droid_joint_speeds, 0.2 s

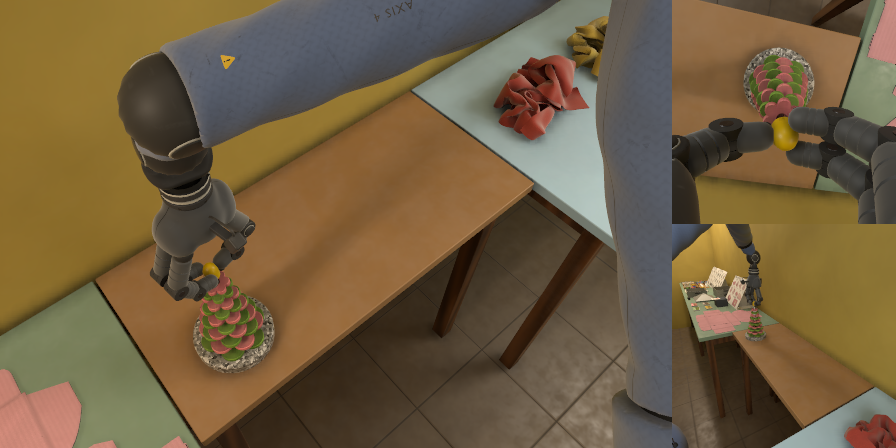R joints -13 128 10 113 -66 32 74, 608 -556 220, 2 4 -100, 57 82 4, 9, tips 0 -19 158, 15 13 160, -15 13 160. Torso joints 546. Base. Camera 378 -192 893, 8 -57 -82, -99 -13 0

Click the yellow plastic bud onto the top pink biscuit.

[-0.03, -0.02, -0.01, 0.01, 0.03, -0.05, 0.01, 1.00, 0.000, 0.000, 0.000, 0.000, 0.000, 0.000, 0.000, 0.000, 0.000, 0.000, 0.000, 0.000, 0.00]
